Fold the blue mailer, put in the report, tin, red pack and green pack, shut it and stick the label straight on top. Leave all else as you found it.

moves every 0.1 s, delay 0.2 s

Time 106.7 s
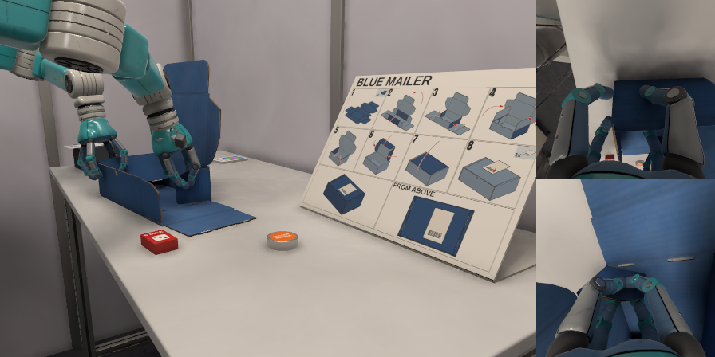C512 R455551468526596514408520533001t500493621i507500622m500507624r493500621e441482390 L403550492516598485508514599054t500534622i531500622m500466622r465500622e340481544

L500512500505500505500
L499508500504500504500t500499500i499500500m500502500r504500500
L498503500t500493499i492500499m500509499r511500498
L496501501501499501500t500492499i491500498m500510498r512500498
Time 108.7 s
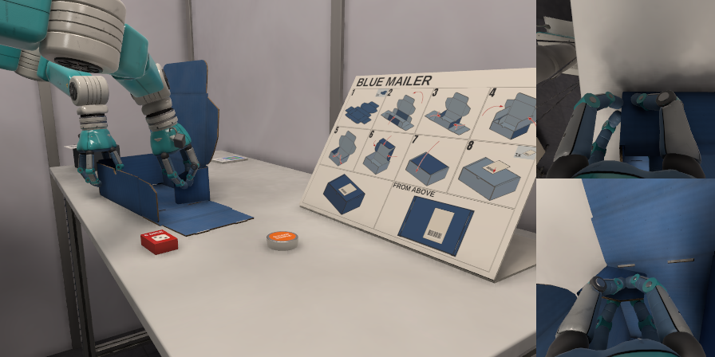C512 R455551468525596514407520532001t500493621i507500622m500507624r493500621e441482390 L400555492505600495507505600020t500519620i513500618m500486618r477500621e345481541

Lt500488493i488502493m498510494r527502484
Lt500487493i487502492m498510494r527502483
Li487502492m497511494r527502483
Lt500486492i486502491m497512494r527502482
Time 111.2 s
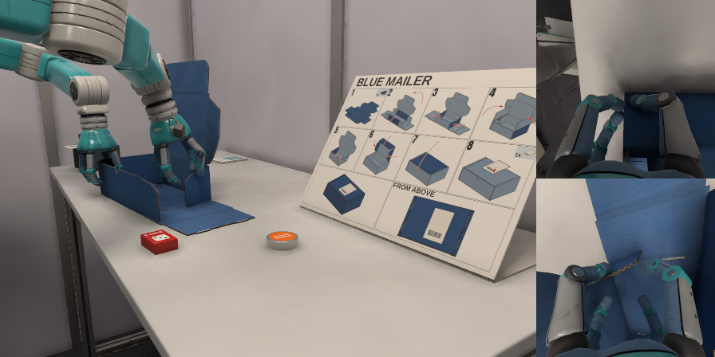C512 R454544468524596513407519532059t500464623i536500623m500536623r464500623e442479390 L400555492505600494507505600016t500518618i510500617m500488617r486500618e345481541

R489484511502497504500t500501500i499500500m500499500r501500500 Lt500487492i497506498m498500500r513506492
R485496516503495506500t500504500i496500500m500496500r505500500 Li497506498m499500500r513506492
R483498517504495506500t500505499i493500499m500493499r507500499 Li497507498m499500500r513506492
R483499516504495506500t500501500i499500500m500500501r500500501 Li497507498m499500500r513506492
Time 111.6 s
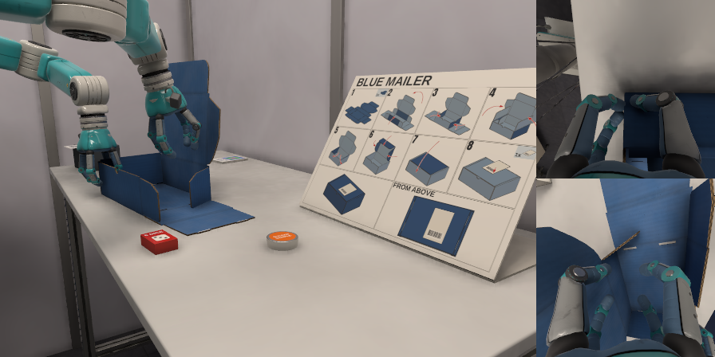C512 R451532471520597515406515529055t500466623i534500623m500534623r466500623e443472390 L400555492505600494507505600016t500517618i510500617m500488617r486500618e345481541

R484499516504495506500t500504500i496500500m500496500r504500500 Li497507498m499499500r513506492
R485499516504495505500i496500501m500497501r504500501 Li497507499m499499501r513507492
R485499516504495505500t500505500i494500500m500494500r506500500 Lt500486492i497507499m499500501r513507492
R484498516504495506500t500505500i495500500m500490500r505500500 Li498506499m500509494r512506493
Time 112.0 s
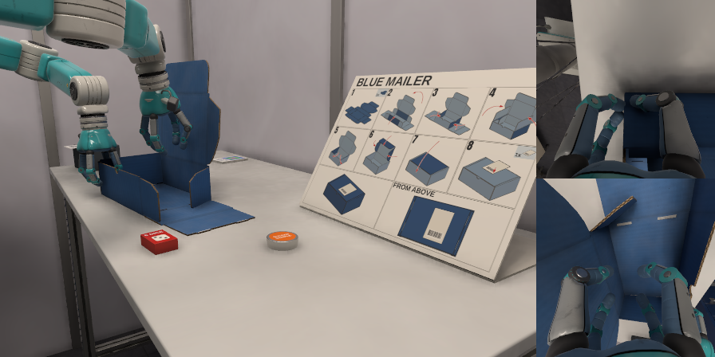C512 R444532479510597522403505523046t500471623i530500623m500530623r470500623e441474394 L400555492505600494507505600016t500517618i510500616m500488617r486500618e345481541

R483498517504495506500t500506500i493500500m500494500r507500500 Li498506499r512506493
R483498517503495506500t500510500i495500500m500495500 Lt500487492i498507499m500503498r512507493
R484498517503495505500t500505500i494500500m500495500r507500500 Li498508499m500501499r512507493
R485498516504495505500t500504500i495500500m500495500r506500500 Li498508499r512507493
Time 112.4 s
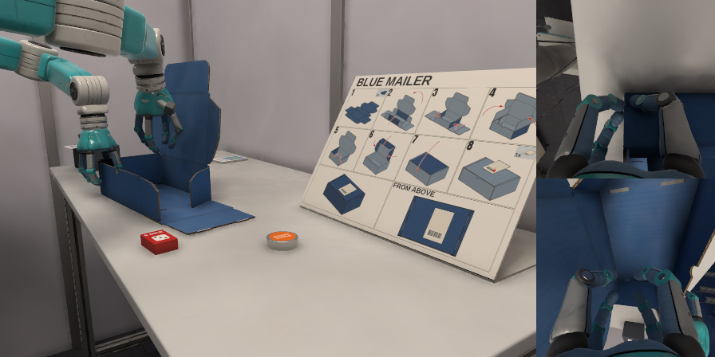C512 R437532486499596528401495515031t500478623i523500623m500522623r477500623e439477398 L400555492505600494507505600014t500517618i510500617m500490616r486500618e345481541

R485499515504495506500t500504500i494500500m500494500r506500500 Li498508499r512507493
R484500518504495505500t500504500i495500500m500495500r506500500 Li498508499m501503498r511508493
R481502522503496505500t500504500i495500500m500495500r506500500 Li498508499m501503498r511508494
R480506526502497504500t500504501i494500500m500495500r506500500 Lt500486492i498508499m501503498r511508494
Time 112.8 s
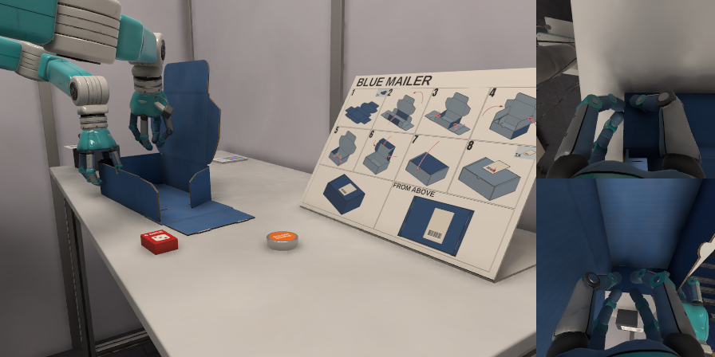C512 R431532493489594532401486507019t500484623i517500623m500517623r484500624e435479403 L400555492505600494507505600015t500517618i510500617m500489616r486500618e345481541

R480509531502498502500t500504501i494500500m500495500 Li498508499m501503498r511508494
R485507523t500503499i495500498m500495498r506500498 Li498508499m501503498r511508494
R493502509t500509495i486500493m500486493r514500492 Li499508499m501503498r511508494
R499499501t500502500i499500500m500498500r501500500 Li499509499m501503498r511508494
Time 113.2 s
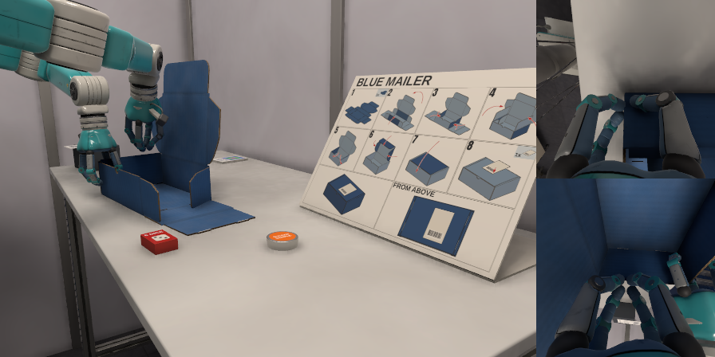C512 R422535505483592534402481502009t500489624i510500624m500511623r490500624e427481414 L400555492505600494507505600014t500517618i510500617m500489616r486500618e345481541

R500499499t500500501r498500501 Li498509499m501503497r511508494
Li498509499m501503497r511508494
Li498509500m501503498r510508495
Li499509499m501503498r510509494
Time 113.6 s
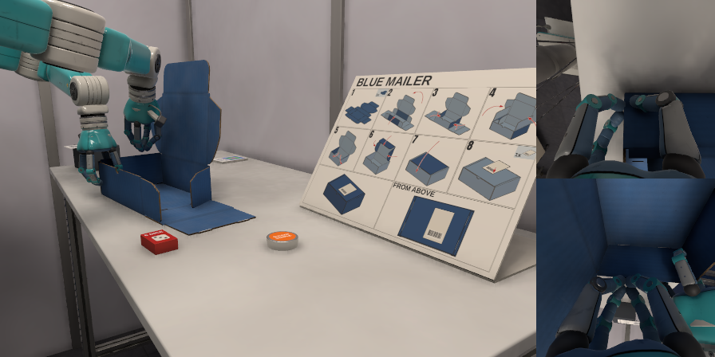C512 R422536506483592535402481502006t500491623i508500623m500509623r492500623e424481416 L400555492505600494507505600014t500517618i510500616m500489616r486500618e345481541

R499498499 Li499509499m501503498r510509494
Li498509499m501503498r510509494
Li498509499m501503498r510509494
Li498509500m501503498r510509495
Li498509500m501503498r510509495
R499500500 Li498509500m501503498r510509495
R499504501500499500500 Li498509499m501503498r510510495
R499508501 Li498509499m501503498r510510495
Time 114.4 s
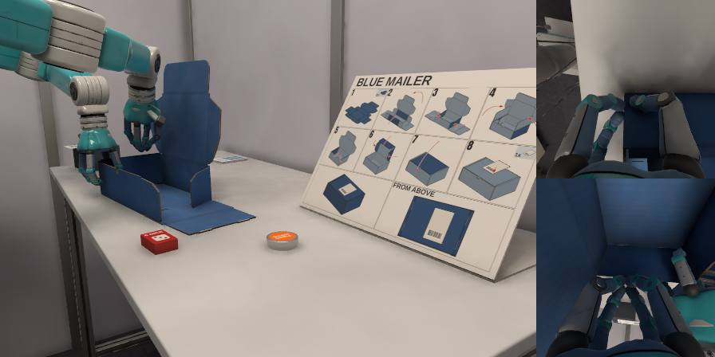C512 R422536506483592535402481503005t500491623i509500623m500509623r491500623e424481416 L400555492505600494507505600014t500517618i510500617m500489615r485500618e345481541

R499509501 Li498508499m501504498r510510495
R500508500 Li498508499m501504498r510510495
R499507499 Li498508499m501504498r510510495
R499507499 Li498508499m502504498r510510495
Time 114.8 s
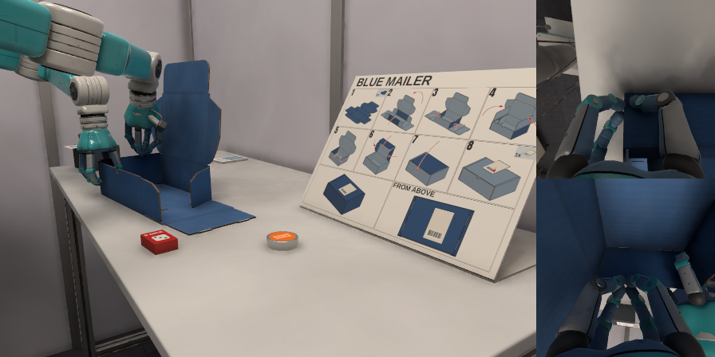C512 R422539507483592535402481502005t500491623i509500623m500509623r491500623e423482417 L400555492505600494507505600014t500517618i510500617m500489615r485500618e345481541

R500509499 Lt500482490i493508497m501509495r515510492
R500510500m500501501 Lt500481489i493508497m501509495r516510492
R500510499499500500500 Lt500481488i490508495m501512493r518509490
Lt500481487i488508493m501514491r521509487
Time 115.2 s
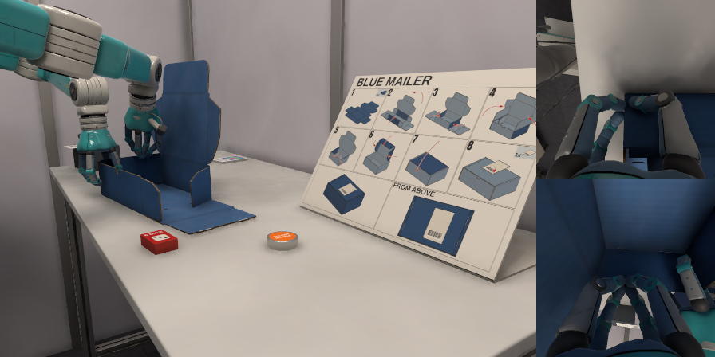C512 R422540507483592535402481501004t500491623i509500623m500507622r491500623e423483417 L400555492505600495507505600012t500515618i509500617m500490615r485500618e344481541

Rm500503502r500500501 Lt500485490i492508496m501510494r517509490
Lt500486491i494508497m501509494r515509491
R499510499 Lt500490494i495508497m501509494r515509491
R500512499m500504503r500500502 Lt500496498i502506501m502503498r507508497
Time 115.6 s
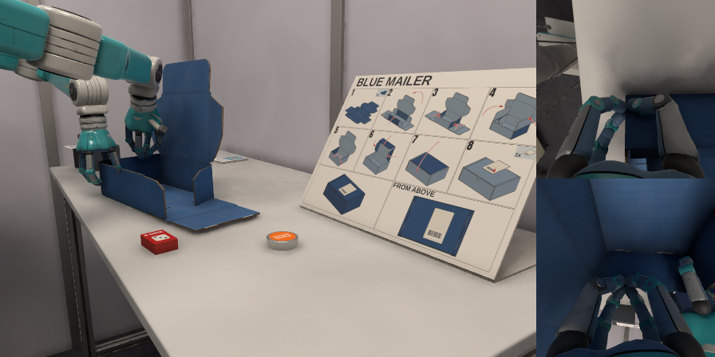C512 R422541507482592536402481501003t500491623i509500623m500507622r491500622e423483417 L399555492505600495507505600006t500511617i507500617m500492615r487500619e344481541

R501513498 Lt500499500i505505503m501499501r502506500
Rm500505503 Li506505503m501497502r501506500
Lt500496500i497500499m501499502r503506500
Rm500506503 Lt500498501i499500500m501496503r500505501
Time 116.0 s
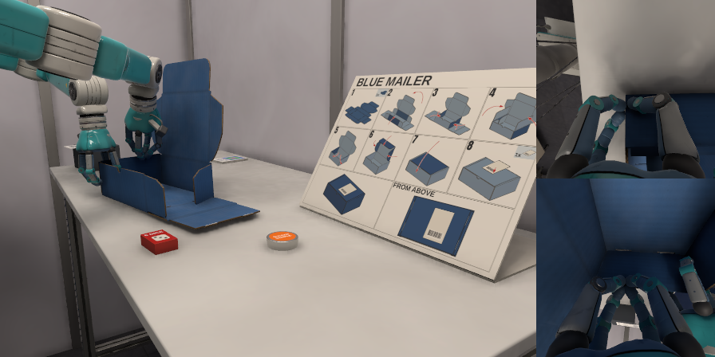C512 R422541507482591536402481501003t500491623i509500623m500507622r491500623e423484417 L399555492505600495507505600008t500513618i509500618m500491615r487500620e345481541

Rr500500502 Lt500498500m500497503r502504500
Rm500507503 Lt500496499i499500500m500500502r504504499
Lt500495498r504504498
Rm500508503 Lt500496499i499500500r504504499
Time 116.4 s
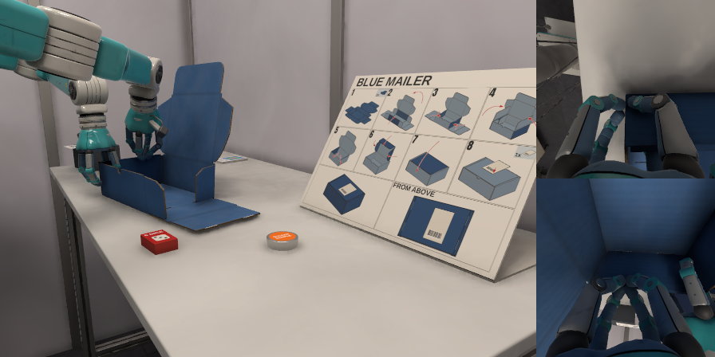C512 R422541507482591536402481501003t500491623i509500624m500507622r491500623e423484416 L399555492505600495507505600012t500514620i509500619m500488619r486500621e345481541

Lt500497499r503504499
Lt500498499i501499501r503504499
R499509499m500508504r499500502 Lt500493496i495500497m500505497r509504495
R498502500498498500500m500509504 Lt500484490i483500488m500517488r522504485
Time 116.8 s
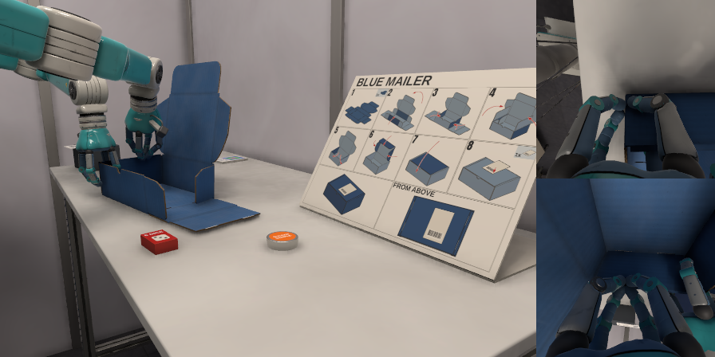C512 R422541507482591536402481501003t500491623i509500624m500507622r492500623e423484416 L399555492505600495507505600011t500513621i509500619m500489620r486500621e345481541

R497494501498497500500 Lt500477483i473500477m500526478r532504474
R496484501 Li475500480m500524481r531504475
R496478500r500500499 Li477500481r531504475
R499485499500499499500m500497499 Lt500483488i481500485m500518486r528504479
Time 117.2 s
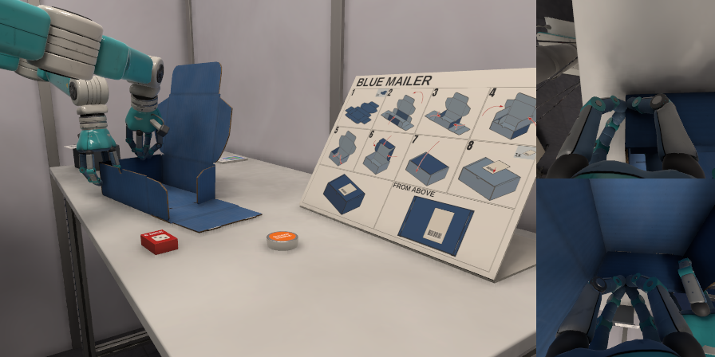C512 R422540507481592534402480499009t500491623i509500623m500513625r491500625e423482417 L400555492505600494507505600004t500511619i506500617m500493617r487500620e345481541

Rm500494498 Lt500487492i486500491m500513491r523504485
R500498500500500500500 Li485500489r522504485
Rm500496498 Lt500486491i484500488m500514490r523504484
R501496494t500499500i501500500m500499499 Lm500513490r522504485
